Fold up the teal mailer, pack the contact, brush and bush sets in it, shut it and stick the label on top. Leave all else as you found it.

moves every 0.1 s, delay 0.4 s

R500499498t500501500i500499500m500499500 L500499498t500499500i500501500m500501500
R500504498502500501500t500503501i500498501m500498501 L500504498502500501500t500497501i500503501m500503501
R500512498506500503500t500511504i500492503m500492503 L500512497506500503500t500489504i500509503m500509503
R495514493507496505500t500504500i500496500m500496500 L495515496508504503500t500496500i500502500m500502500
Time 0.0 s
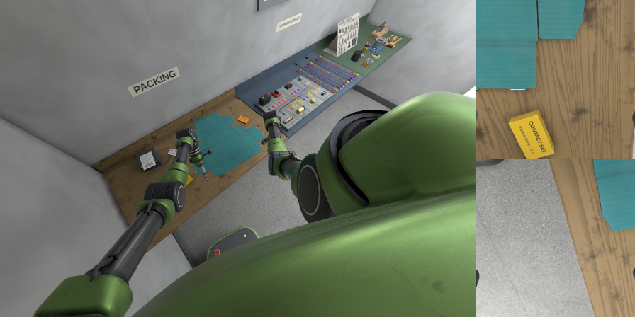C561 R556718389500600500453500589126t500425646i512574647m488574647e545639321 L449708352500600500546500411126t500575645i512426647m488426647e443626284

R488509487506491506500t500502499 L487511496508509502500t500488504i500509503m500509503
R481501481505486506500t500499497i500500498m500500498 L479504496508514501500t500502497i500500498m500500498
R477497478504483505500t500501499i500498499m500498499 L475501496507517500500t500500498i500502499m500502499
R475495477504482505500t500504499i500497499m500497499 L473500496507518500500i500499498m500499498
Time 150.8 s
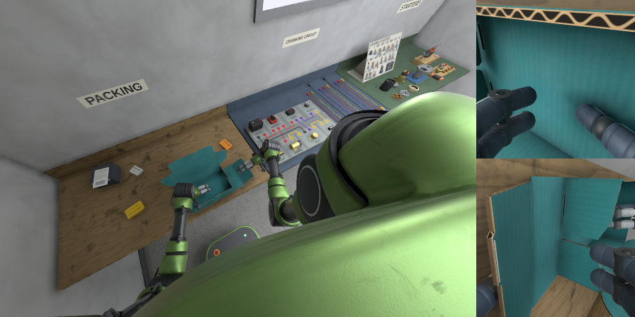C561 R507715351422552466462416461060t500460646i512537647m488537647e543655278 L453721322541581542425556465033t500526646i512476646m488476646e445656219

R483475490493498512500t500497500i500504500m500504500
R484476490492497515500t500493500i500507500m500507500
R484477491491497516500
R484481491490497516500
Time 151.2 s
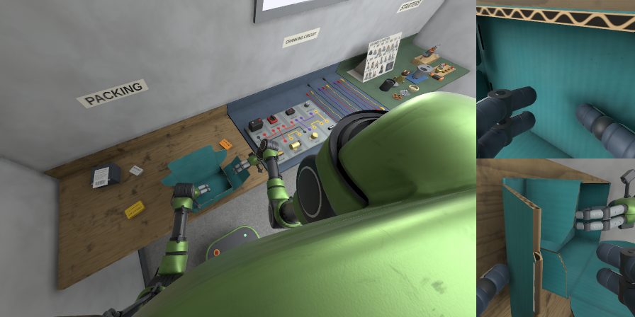C561 R500707346418542462471411465073t500453645i512542647m488542647e543655277 L453721322541581542425556465033t500526646i512476646m488476646e445656219

R484486491490497516500t500498500i500499500m500499500
R484491490491497515500t500506501i500496500m500496500
R483496491492497513500t500509501i500495500m500494500
R486504493495498509500t500510501i500495500m500495500
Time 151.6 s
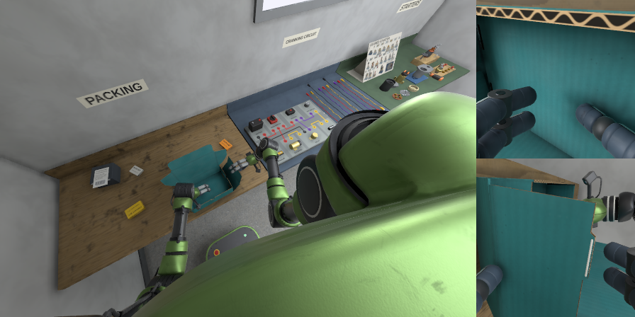C561 R495699343414525456486405473087t500445645i512549647m488549647e543655278 L453721322541581543425556465033t500526646i512476646m488476646e445656219

R491513496t500510500i500494500m500494500
R495521498500500501500t500510499i500493499m500493499
R497525498502501497500t500510499i500491499m500491499
R497521498502501496500t500499500i500499500m500499500
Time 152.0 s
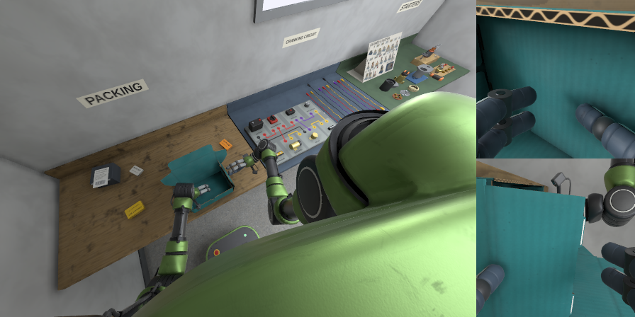C561 R490696340413507452502402482080t500449646i512546647m488545647e543655280 L453721322541581542425556465033t500526646i512476646m488476646e445656219

Ri500502500m500502500
R498508497t500486501
Rt500489501i500502500
Rt500492500
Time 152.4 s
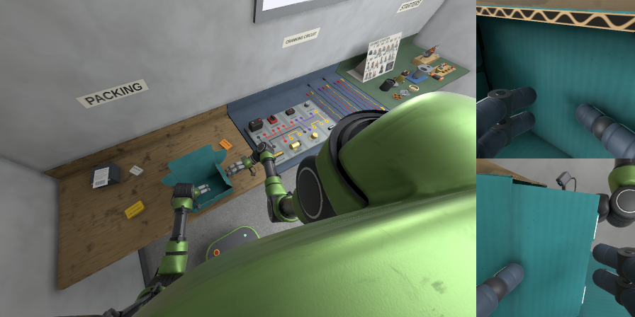C561 R489702340413505452504402482053t500467644i512538646m488537646e542655282 L453721322541581542425556465033t500526646i512476646m488476646e445656218

Rm500501500
R497500498501500497500t500495500
R495500497505501491500
R493500496509503485500t500499500i500499500m500499500
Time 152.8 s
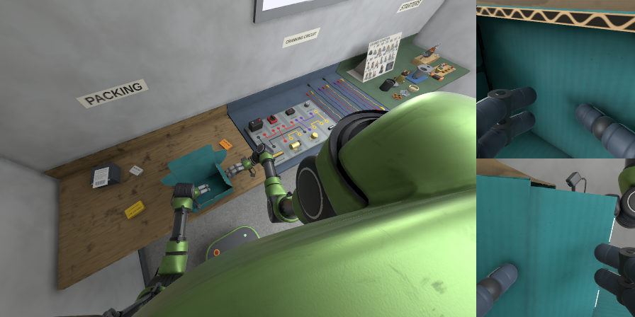C561 R489704340413508452502402481066t500458645i512540646m488540646e542655282 L453721322541581542425556465033t500526645i512476646m488476646e445656219

R491500495511504481500t500507500i500496500m500496500
R491500495512505480500t500514499i500491499m500491499
R490500495512504479500t500520498i500487499m500487499 Lt500521502
R491501495512504480500t500513499i500493500m500494500 Lt500521503
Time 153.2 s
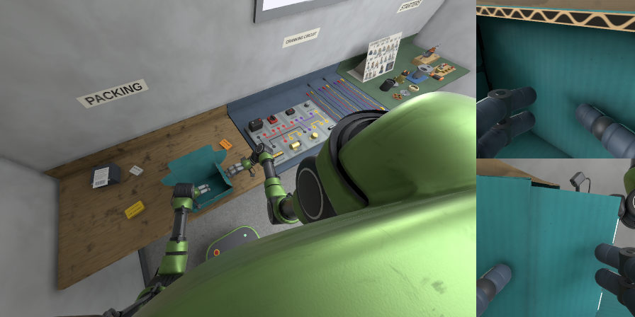C561 R488704339413514453496402478071t500453645i512541646m488541646e542655280 L453721321541581542425556465033t500526645i512476646m488476646e445656218

R490502495512504481500t500505500i500499500m500500501
R490502494511504482500t500501500i500502500m500504500
R490502494511504482500t500498500i500504500m500505500
R490503495510504482500t500495501i500506501m500506500
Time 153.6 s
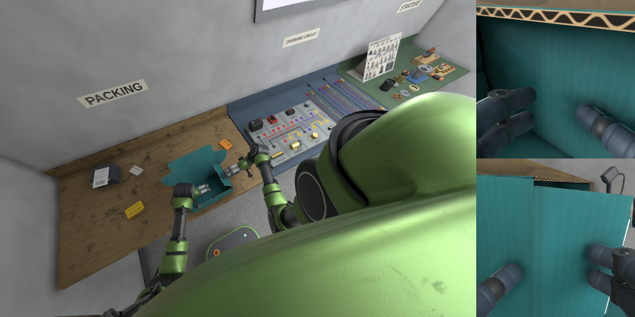C561 R486705339417540461473410467051t500464644i512533646m488531646e542656272 L453721322541581543425556465033t500526645i512476646m488476646e445656219

R490504495510504482500t500494501i500506501m500506501
R491505496511504482500m500503501
R491506496511504481500t500497501i500503501
R492507497512504480500t500502500i500499500m500498499
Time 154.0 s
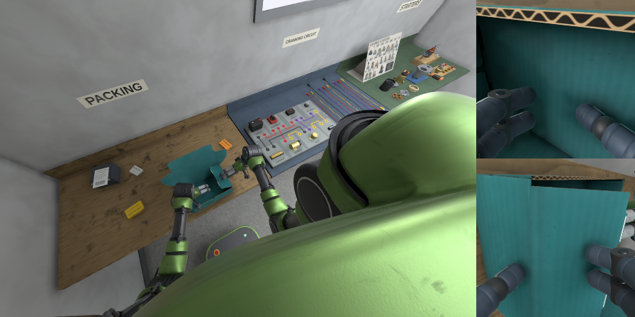C561 R484706337426561471453423458052t500465644i512534646m488534646e544656266 L452721322541581543425556465033t500526646i512476646m488476646e445656219

R493507498512504480500t500507499i500495499m500495499
R494508498512504480500 Lt500521502
R495510499510503483500i500495500
R496512499508503487500t500506500i500494500m500497500
